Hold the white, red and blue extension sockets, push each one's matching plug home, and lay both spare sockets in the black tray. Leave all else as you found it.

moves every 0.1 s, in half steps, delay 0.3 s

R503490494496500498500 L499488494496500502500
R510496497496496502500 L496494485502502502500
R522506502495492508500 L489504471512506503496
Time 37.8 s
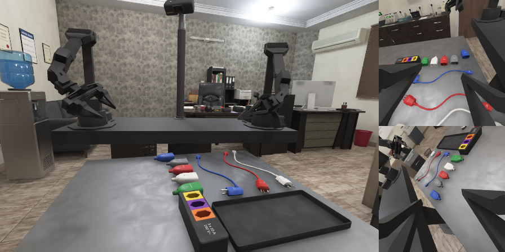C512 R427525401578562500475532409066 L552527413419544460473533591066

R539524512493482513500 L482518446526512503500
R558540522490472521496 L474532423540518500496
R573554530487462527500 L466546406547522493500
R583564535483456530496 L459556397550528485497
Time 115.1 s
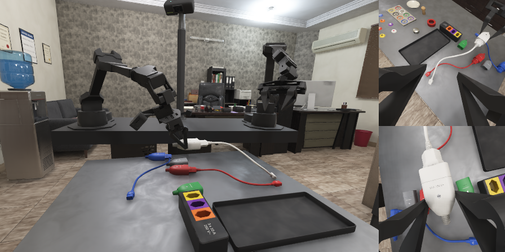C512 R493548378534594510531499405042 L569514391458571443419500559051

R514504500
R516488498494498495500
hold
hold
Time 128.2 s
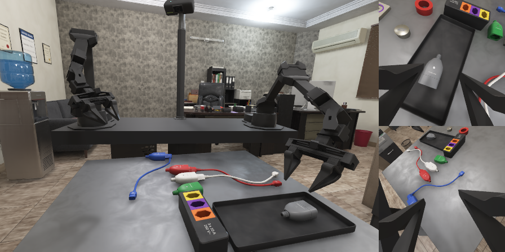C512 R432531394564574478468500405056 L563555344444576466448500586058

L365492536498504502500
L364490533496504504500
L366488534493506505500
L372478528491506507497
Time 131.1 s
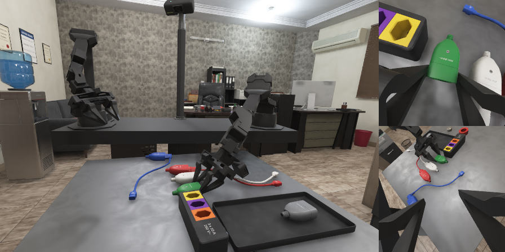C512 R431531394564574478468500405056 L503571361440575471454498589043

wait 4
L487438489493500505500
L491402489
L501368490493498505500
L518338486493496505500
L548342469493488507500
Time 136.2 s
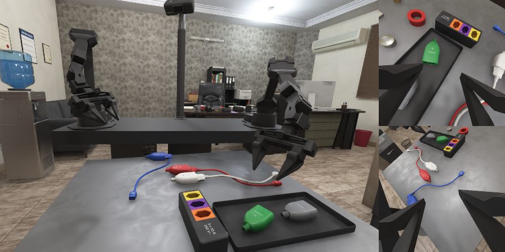C512 R431531394564574478468500405056 L548549349448575460436497577062

L543430621496508502500
L545434622494508503500
L545438622494506503500
L545444622492506503500
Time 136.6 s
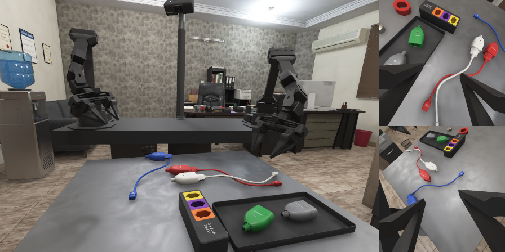C512 R431531394564574478468500405056 L553543369446577466442495581062

L544448617490504503500
L540452611488504503500
L534456594488502503500
L528462577490500503500
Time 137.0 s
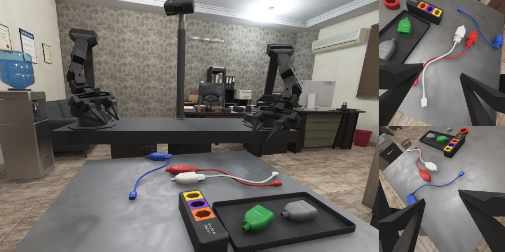C512 R431531394564574478467500405056 L560537389444577468446496584062

L520468556490500503500
L514472540
L510476523
L507478513
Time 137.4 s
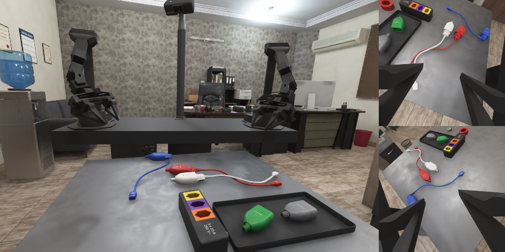C512 R431531394564574478467500405056 L564533405443575467448499586062

L505480507494498501500
hold
L504484498
hold
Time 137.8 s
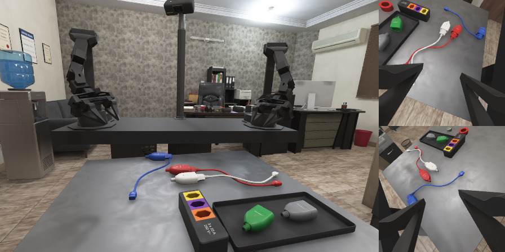C512 R431531394564574478467500405056 L566531409443574466448499586062

hold
hold
hold
hold
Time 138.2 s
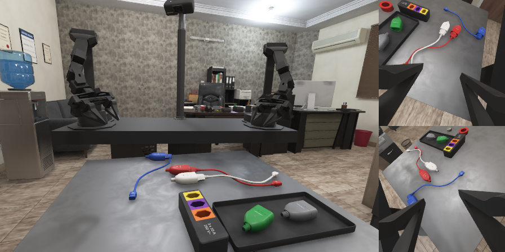C512 R431531394564574478467500405056 L566531410443574466448500586062

hold
hold
hold
hold
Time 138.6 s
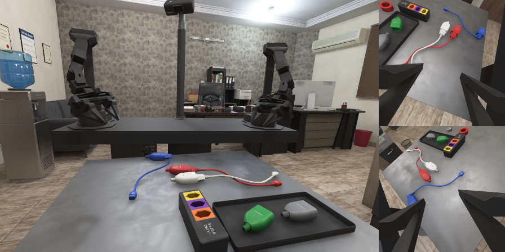C512 R431531394564574478467500405056 L566531410443574466448500586062

hold
hold
hold
hold
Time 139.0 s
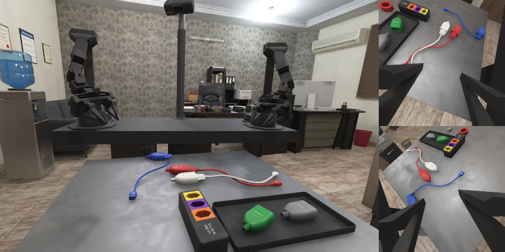C512 R431531394564574478467500405056 L566531410443574466448500586062

done
